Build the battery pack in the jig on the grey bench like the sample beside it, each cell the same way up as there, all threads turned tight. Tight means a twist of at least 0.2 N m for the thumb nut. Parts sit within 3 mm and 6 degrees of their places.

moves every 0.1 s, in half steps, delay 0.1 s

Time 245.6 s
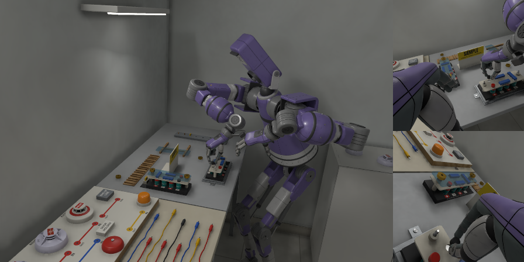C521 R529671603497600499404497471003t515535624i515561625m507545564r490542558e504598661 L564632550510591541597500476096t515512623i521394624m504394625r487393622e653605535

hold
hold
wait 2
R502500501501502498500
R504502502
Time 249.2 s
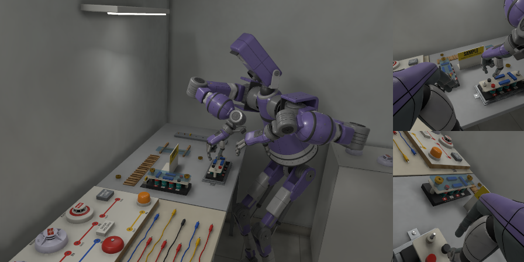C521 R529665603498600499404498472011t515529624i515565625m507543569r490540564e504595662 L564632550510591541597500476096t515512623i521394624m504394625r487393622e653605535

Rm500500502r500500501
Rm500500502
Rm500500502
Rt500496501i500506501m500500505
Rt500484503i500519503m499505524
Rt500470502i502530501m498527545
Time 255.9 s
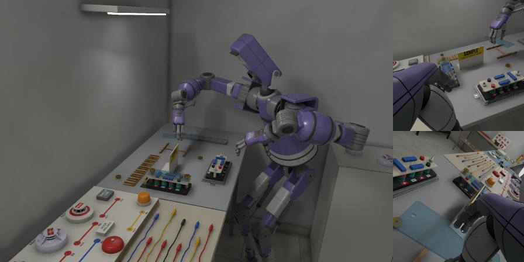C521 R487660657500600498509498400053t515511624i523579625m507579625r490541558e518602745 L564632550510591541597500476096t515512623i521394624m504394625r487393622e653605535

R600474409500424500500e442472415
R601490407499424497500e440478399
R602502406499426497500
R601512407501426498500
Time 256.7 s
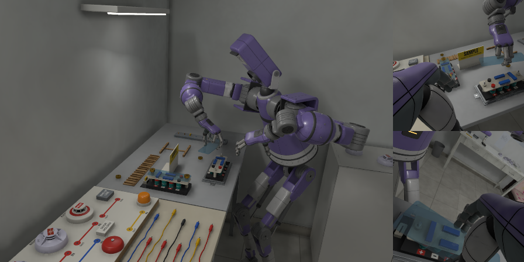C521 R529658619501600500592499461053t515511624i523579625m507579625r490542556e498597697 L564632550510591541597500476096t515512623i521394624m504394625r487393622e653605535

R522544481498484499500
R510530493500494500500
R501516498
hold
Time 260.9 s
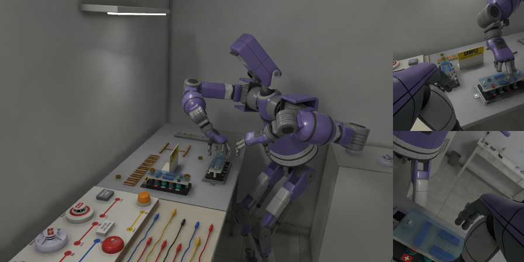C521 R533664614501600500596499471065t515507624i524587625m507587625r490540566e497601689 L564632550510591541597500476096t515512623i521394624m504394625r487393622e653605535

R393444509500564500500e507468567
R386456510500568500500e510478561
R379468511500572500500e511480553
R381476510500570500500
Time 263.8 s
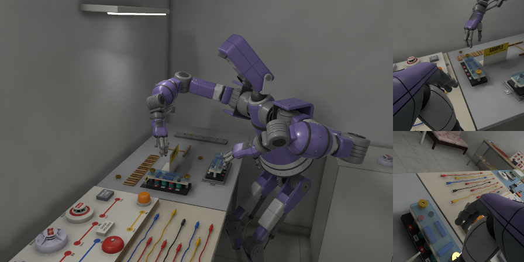C521 R468651585500600499527499404065t515507624i524587625m507587625r490540566e484592676 L549632518510591541597500477096t515512623i521394624m504394625r487393622e638605504

hold
hold
R492494503494506504500t500504500i500496500m500497500
R479488504485514509500t500509500i500491500m500491500
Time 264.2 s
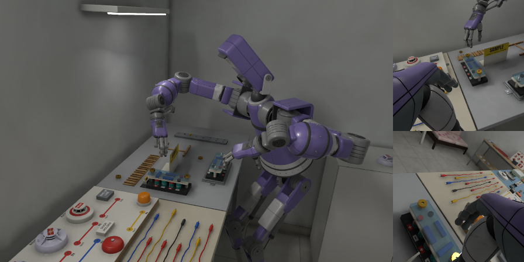C521 R468651585500600499527499404065t515507624i524587625m507587625r490540566e484592676 L549632518510591541597500477096t515512623i521394624m504394625r487393622e638605504

R461492509477526518500t500512500i500488500m500488500
R449502510471536524500t500511500i500488500m500488500
R452508509476536520500t500502500i500499500m500499500
R458508505484530515500t500506499i500497499m500497499r500501498e509480513
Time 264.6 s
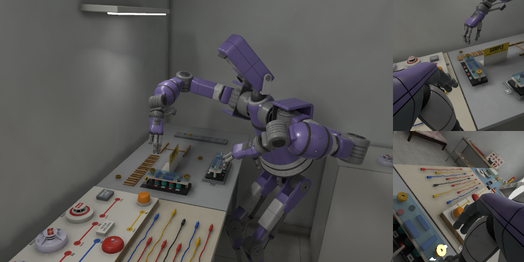C521 R460650586487598485510486401042t515518624i524575625m507575625r490540566e486593685 L549632518510591541597500477096t515512623i521394624m504394625r487393622e638605504

R461510504488526512500t500502500i500498500m500498500r500501500
R463510503491526511500t500503500m500496500
R463514505491528509500t500503500r500500501e500492496
R441524504495538506500t500499500i500501500m499500500e489538495
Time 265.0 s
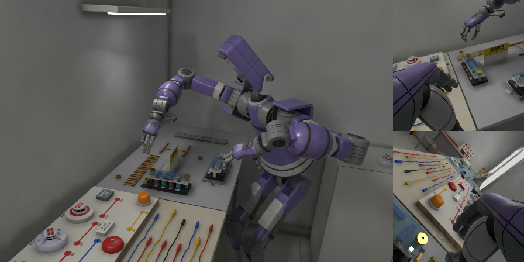C521 R451652586474594479491476403036t515521624i524572625m507572625r490541566e488588686 L549632518510591541597500477096t515512623i521394624m504394625r487393622e638605504

R407542506499556502500t500505499i500498499m500498499r500500499e478566481
R388554509505564489500t500499500i500499500m500499500r500499500
R387560506508562473500m500500501
R403570507509552460500t500498501i500501501m500501501
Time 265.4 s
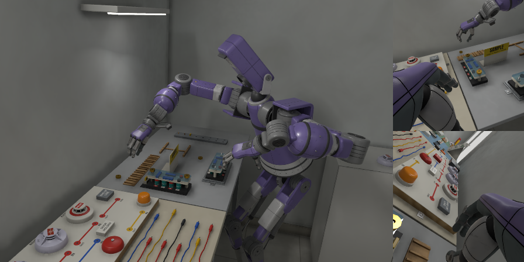C521 R434660588470595489458476413031t515524624i524571625m506571625r490541566e484597681 L549632518510591541597500477096t515512623i521394624m504394625r487393622e638605504

R416578506506544457500
R443574505502530466500
R469568501501516478500
R488548501500506491500
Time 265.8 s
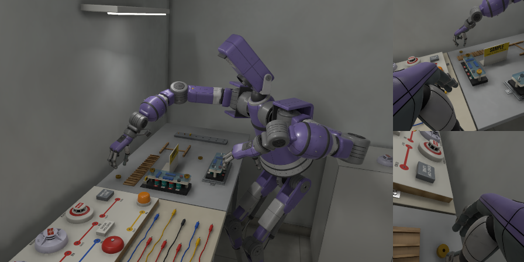C521 R418676589496600499429497430034t515522625i524572626m506571626r490540566e481605663 L549632518510591541597500477096t515512623i521394624m504394625r487393622e638605504

R497528501
R500512500
hold
hold
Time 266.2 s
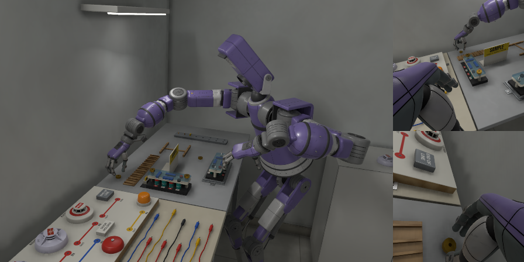C521 R417683589500600499427500432034t515522625i524572626m506571626r490540566e480611659 L549632518510591541597500477096t515512623i521394624m504394625r487393622e638605504

hold
R498510499
R498518499502502501500
R500522500
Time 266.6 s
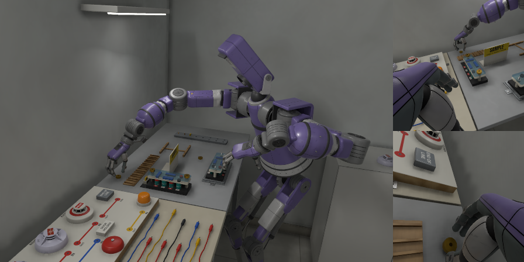C521 R416684589500600499427500432034t515522625i524572626m506571626r490540566e481611659 L549632518510591541597500477096t515512623i521394624m504394625r487393622e638605504

R500520500
R500516500
R500510500
hold
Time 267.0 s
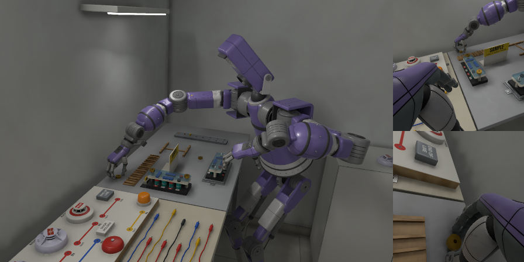C521 R416688589500600500426500432034t515522625i524572626m506571626r490540566e481613658 L549632518510591541597500477096t515512623i521394624m504394625r487393622e638605504

hold
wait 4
R502502501
hold
hold
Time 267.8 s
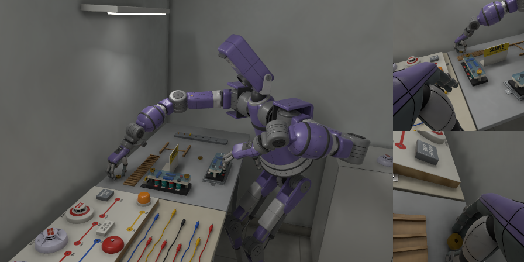C521 R416688589500600500426500432034t515522625i524572626m506572626r490540566e481614658 L549632518510591541597500477096t515512623i521394624m504394625r487393622e638605504

hold
Rt500506500i500494500m500494500
hold
Rt500506500i500493500m500494500
Rt500506500i500493500m500494500
Ri500493500m500494500
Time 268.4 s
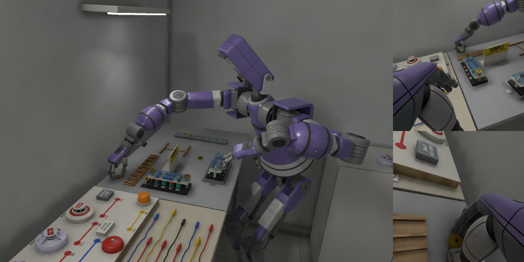C521 R417688589500600500426500432024t515527625i524566626m506566626r490540566e481614658 L549632518510591541597500477096t515512623i521394624m504394625r487393622e638605504

Rt500503499i500497499m500494499
R500502500t500504499i500496499m500498499
Rt500510497i499495498m500497498r500501498e498496495
Rt501515496i499493498m500496498r500500497
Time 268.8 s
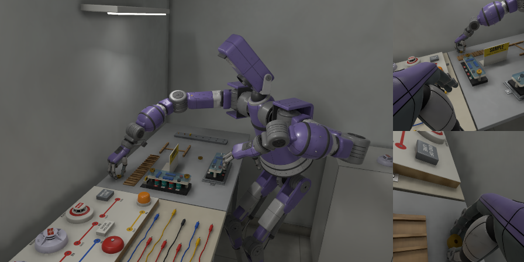C521 R416688589500600500426500432019t515528625i524563626m506562626r490540566e481614658 L549632518510591541597500477096t515512623i521394624m504394625r487393622e638605504

Rt501516496i499492498m500494498r500500497
R500498500r500500497
R500492500m499494497r500500497
R502474501500498500500t502514496i498491497r500500497
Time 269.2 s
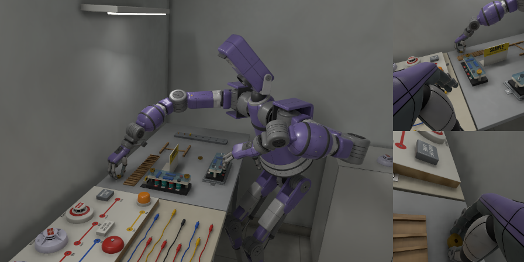C521 R417688589500600500426500432017t515530625i525563626m507562626r490540563e481613658 L549632518510591541597500477096t515512623i521394624m504394625r487393622e638605504

R504448502500494500500
R512420508500480500500r500501497
R525396513500460500500e500460548
R536388518499442497500e505468553
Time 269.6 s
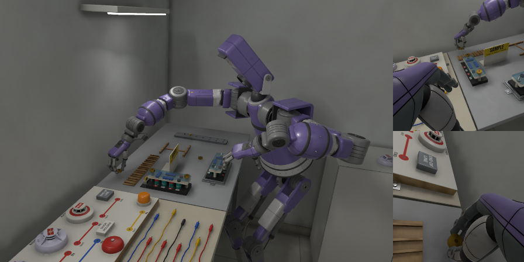C521 R418678590500600500431500428017t515530625i524563626m506561625r490540559e480608662 L549632518510591541597500477096t515512623i521394624m504394625r487393622e638605504

R545398522499430497500m500495498r500501498e504480544
R548416526501422498500e505490528
R548428524500420500500e501492512
R548440524499422497500r499501499
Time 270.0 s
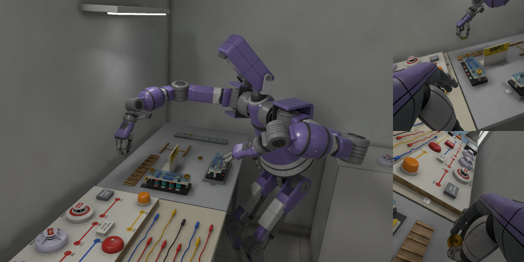C521 R426657595499600501472500404017t515530625i524563626m506561625r490542557e481603672 L549632518510591541597500477096t515512623i521394624m504394625r487393622e638605504

R545456522499426497500
R536474518499440497500
R525494513501458498500
R515504507501476498500
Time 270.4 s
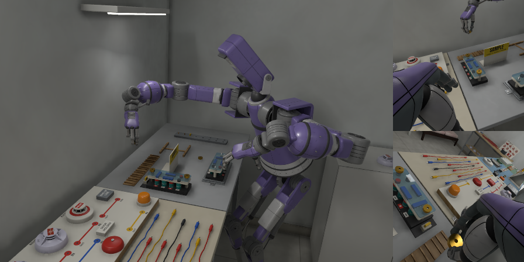C521 R435647599499600500523500403017t515530625i524563626m506561625r489543556e481602671 L549632518510591541597500477096t515512623i521394624m504394625r487393622e638605504

hold
R502500501
hold
hold
B498501500
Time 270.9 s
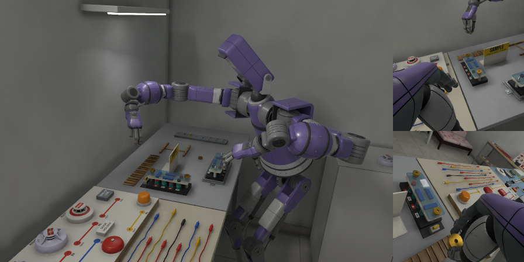C521 R437647600500600500533500406017t515530625i524563626m506561625r489543556e481603670 L549632518510591541597500477096t515512623i521394624m504394625r487393622e638605504

B494505500
B488511500
B481517500
B474522500
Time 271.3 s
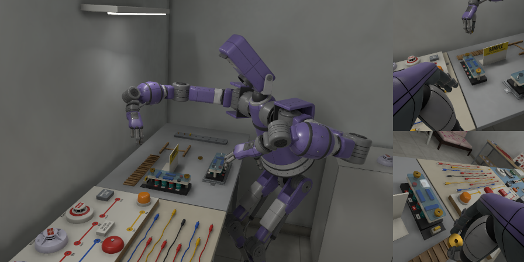C521 R440648600500600500533500406017t515530625i524563626m506561625r489543556e484603669 L552632517510591541597500477096t515512623i521394624m504394625r487393622e641605503

B469526500
B466530499
B463533499
B460535500
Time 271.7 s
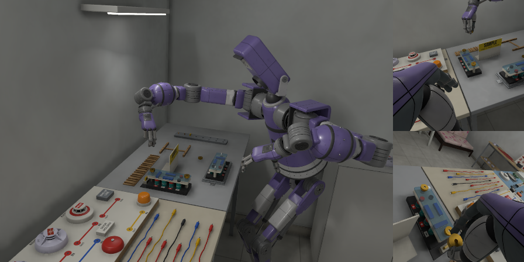C521 R456647596500600500533500406017t515530625i524563626m506561625r489543556e500603665 L568632513510591541597500477096t515512623i521394624m504394625r487393622e657605499

Rm500496499 B457537500
B458536500
B458536499
B460535499
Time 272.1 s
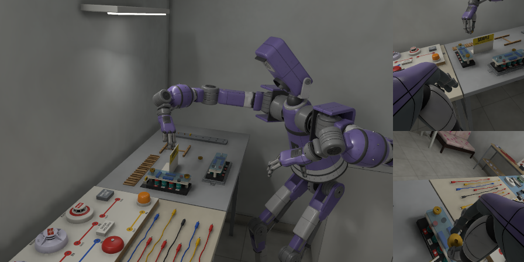C521 R479647590500600500533500406017t515530625i524563626m506562625r489543556e523603659 L591632507510591541597500477096t515512623i521394624m504394625r487393622e680605493

B463533500
B467529500
B471525500
B477520500
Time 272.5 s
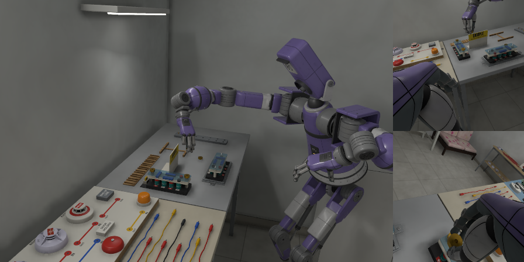C521 R500647585500600500533500406017t515530625i524563626m506562625r489543556e544603654 L612632501510591541597500477096t515512623i521394624m504394625r487393622e700605488

B483515500
B489509500
B495504500
hold
